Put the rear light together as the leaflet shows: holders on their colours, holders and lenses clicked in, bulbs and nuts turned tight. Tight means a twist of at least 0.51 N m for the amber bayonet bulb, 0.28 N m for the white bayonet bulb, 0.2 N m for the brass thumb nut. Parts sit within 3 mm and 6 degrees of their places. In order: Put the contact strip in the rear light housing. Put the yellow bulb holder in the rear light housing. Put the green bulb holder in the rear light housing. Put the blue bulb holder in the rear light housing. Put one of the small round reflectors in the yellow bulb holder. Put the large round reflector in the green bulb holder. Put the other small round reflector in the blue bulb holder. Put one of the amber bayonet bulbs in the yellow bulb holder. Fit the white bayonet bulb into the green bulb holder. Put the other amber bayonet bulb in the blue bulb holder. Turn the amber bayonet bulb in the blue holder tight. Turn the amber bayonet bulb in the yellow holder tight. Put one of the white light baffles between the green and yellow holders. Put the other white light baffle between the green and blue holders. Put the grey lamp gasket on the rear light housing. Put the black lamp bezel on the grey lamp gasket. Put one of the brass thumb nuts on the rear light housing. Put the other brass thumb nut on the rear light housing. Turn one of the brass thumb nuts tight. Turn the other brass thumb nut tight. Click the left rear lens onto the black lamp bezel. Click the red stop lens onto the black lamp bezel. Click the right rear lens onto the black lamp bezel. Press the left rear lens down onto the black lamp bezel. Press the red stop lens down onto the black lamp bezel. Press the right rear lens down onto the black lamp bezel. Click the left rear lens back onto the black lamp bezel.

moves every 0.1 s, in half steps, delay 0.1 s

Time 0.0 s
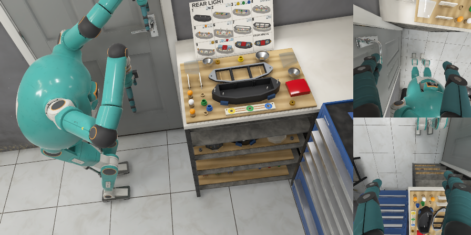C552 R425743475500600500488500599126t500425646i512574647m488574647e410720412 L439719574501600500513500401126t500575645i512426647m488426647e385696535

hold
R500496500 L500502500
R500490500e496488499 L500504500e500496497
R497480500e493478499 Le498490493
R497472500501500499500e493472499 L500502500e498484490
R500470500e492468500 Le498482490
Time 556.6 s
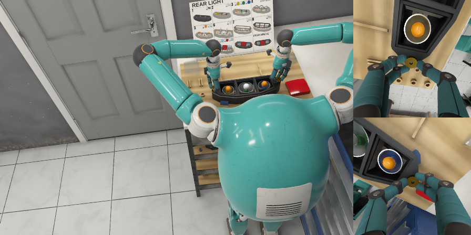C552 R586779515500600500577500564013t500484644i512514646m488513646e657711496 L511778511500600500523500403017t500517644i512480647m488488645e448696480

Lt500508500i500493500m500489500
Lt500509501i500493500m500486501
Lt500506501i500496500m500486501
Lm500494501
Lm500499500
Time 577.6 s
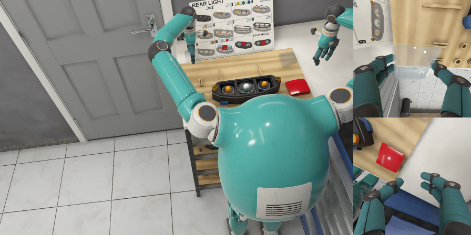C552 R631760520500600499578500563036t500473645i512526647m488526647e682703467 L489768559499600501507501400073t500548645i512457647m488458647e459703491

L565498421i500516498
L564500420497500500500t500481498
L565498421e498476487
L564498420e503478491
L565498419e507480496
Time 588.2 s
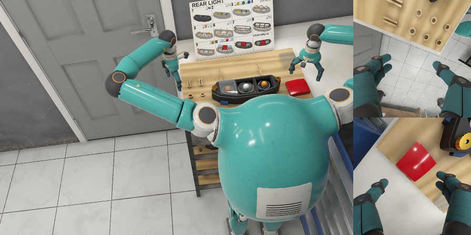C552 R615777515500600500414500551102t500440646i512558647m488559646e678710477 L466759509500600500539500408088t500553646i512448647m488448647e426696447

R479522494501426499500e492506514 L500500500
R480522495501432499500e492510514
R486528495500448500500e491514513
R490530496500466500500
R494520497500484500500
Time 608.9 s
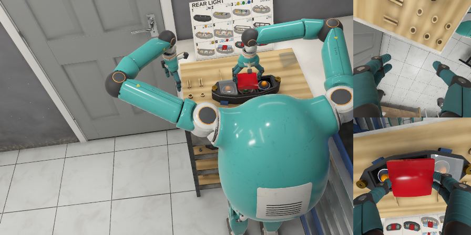C552 R550770512500600500400500495082t500450645i512549646m488548646e624710508 L466760509500600500539500408088t500553646i512448647m488448647e426696447

R500500500501408501500
R500500500501406501500
R500498500500406500500
R499500499499408499500e497506500
R499502499500408500500
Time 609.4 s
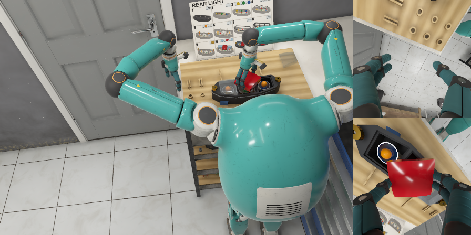C552 R550770512500600500441499420082t500450645i512549646m488548646e624714509 L466759509500600500539500408088t500553646i512448647m488448647e426696447

R500500500500412500500
R500504500500426500500
R500508500500444500500
R500520500500468500500
R500530500
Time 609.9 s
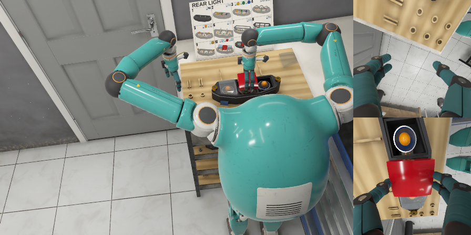C552 R550772512500600499504499400082t500450645i512549646m488549646e624716509 L466760509500600500539500408088t500553646i512448647m488448647e426696447

R501522499
hold
hold
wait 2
R499500501
hold
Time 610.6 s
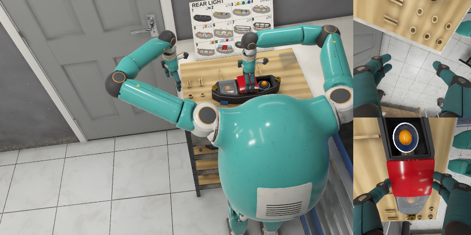C552 R550775511500600499506499400082t500450645i512549646m488549646e624719509 L466760509500600500539500408088t500553646i512448647m488448647e426696447

R500500500500498500500
hold
hold
R499500499499500501500
R497500500496500504500
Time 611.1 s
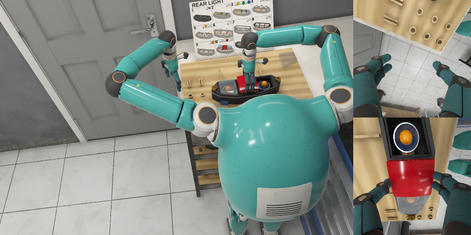C552 R550775512500600499507499400082t500450645i512549646m488549646e624719509 L466760509500600500539500408088t500553646i512448647m488448647e426696447

R499500501493500504500
R499500501492500506500
R497500500493500504500
R497500500494500503500
R499504501
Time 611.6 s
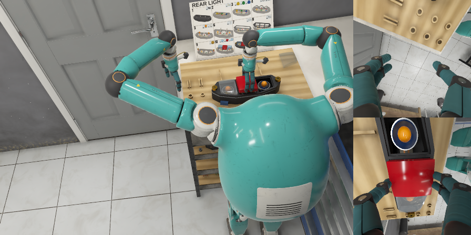C552 R549775511496600493507493400082t500450645i512549646m488549646e625721509 L466760509500600500539500408088t500553646i512448647m488448647e426696447

R500508500499498501500
R501506501
R503504503
R503502503e503494500
R503500503
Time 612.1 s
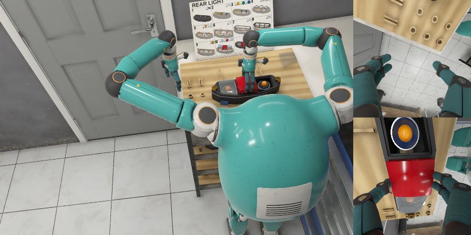C552 R549777512495600491508492401082t500450645i512549646m488549646e626722509 L466760509500600500539500408088t500553646i512448647m488448647e426696447

R503500503
R503500503
R501502501503500497500
R500504500504500496500
R500504500504500496500
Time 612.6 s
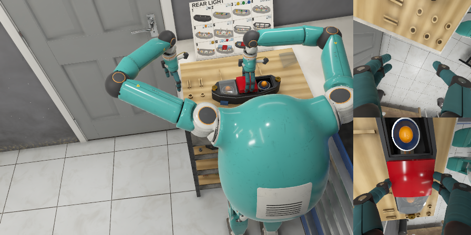C552 R549777512496600493508493401082t500450645i512549646m488549646e626721509 L466760509500600500539500408088t500553646i512448647m488448647e426696447

R500504500507500496500
R500506497507500496500
R500506497504500496500
R500506497503498497500
R500504497503498497500
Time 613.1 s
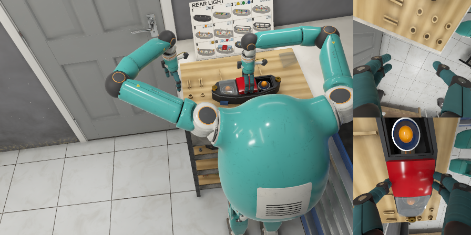C552 R549778512499600497507497400082t500450645i512549646m488549646e624720509 L466760509500600500539500408088t500553646i512448647m488448647e426696447

hold
R501502499501500499500
hold
hold
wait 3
R501506499
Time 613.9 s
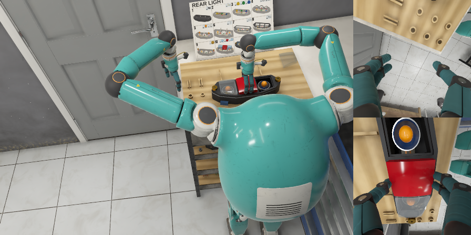C552 R549778512501600498507498400082t500450645i512549646m488548646e622720509 L466760509500600500539500408088t500553646i512448647m488448647e426696447

R501510499
R500510500
R500512500
R500514500
R500518500
